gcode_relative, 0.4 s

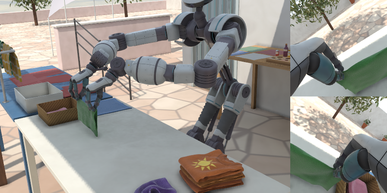R 934 -110 168, 22 0 -98, 98 -1 22, 0, tips 21 44 154, 30 64 155, 5 63 154. L 937 103 166, 22 0 -98, -98 1 -22, 0, tips 22 -46 154, 30 -67 156, 3 -61 155. Base. Camera 1583 1714 747, -49 -82 -30, -85 53 -5

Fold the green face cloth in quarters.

T1 G91 G1 X-16.3 Y1.4 Z-6.7 A0.1 B-2.5 C0.0 S0.0
T2 G91 G1 X-16.4 Y0.9 Z-6.8 A0.0 B-2.5 C-0.4 S0.0
